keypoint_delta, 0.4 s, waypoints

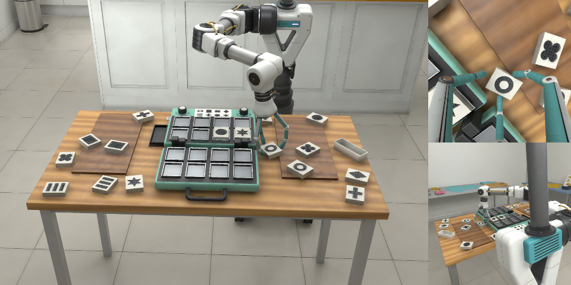R 202 953 1485, 15 99 0, 38 -6 -92, 70, tips 0 -42 199, 36 21 199, -35 21 199. Base. Camera 976, 0 53 85, 100 0 0

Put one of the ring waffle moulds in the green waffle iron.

R500504500502500495498500505t500505500i496498500m503498500 B500500500
